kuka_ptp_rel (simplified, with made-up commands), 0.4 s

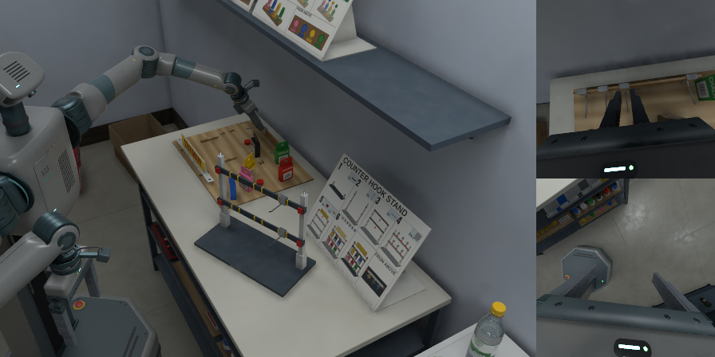R joints 102 83 -77 137 -71 105 -123, 353 -407 1014, 0 0 -100, 0 -100 0, 128. L joints 102 79 -121 76 -101 49 -139, 602 782 829, 38 27 -88, 58 -81 0, 20. Torso joints 635. Base. Camera 876 -1140 1999, -10 80 -60, 99 12 0

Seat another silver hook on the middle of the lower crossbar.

L: PTP_REL {A1 -3.28, A2 -0.65, A3 -0.68, A4 -0.53, A5 -0.43, A6 -4.08, A7 1.73}
